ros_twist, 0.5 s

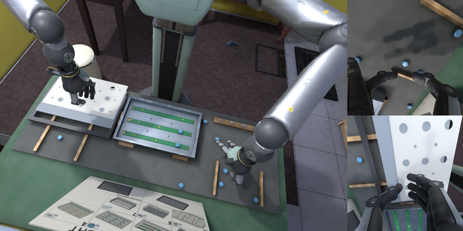R 450 -242 947, 1 0 -100, -100 0 -1, 10, tips 0 -15 145, 23 13 146, 0 13 146, -23 13 146. L 569 357 900, 0 1 -100, 94 35 0, 28, tips 0 24 129, 23 -101 131, 0 -22 131, -23 -102 129. Base. Camera 792 114 1608, -48 -1 -88, -21 97 11

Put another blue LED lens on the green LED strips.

right_twist: {linear: {x: 0.000, y: 0.000, z: 0.000}, angular: {x: 0.00, y: 0.00, z: 0.00}}
right_gripper: {position: 0.010}
right_thumb: {thumb_x: 0.000, thumb_y: 0.000, thumb_z: 0.000}
right_index: {index_x: 0.000, index_y: 0.000, index_z: 0.000}
right_middle: {middle_x: 0.000, middle_y: 0.000, middle_z: 0.000}
right_ring: {ring_x: 0.000, ring_y: 0.000, ring_z: 0.000}
left_twist: {linear: {x: -0.002, y: -0.003, z: -0.098}, angular: {x: 0.00, y: 0.00, z: 0.05}}
left_gripper: {position: 0.028}
left_thumb: {thumb_x: 0.000, thumb_y: 0.000, thumb_z: 0.000}
left_index: {index_x: 0.000, index_y: 0.000, index_z: 0.000}
left_middle: {middle_x: 0.000, middle_y: 0.000, middle_z: 0.000}
left_ring: {ring_x: 0.000, ring_y: 0.000, ring_z: 0.000}
cmd_vel: {linear: {x: 0.000, y: 0.000}, angular: {z: 0.000}}
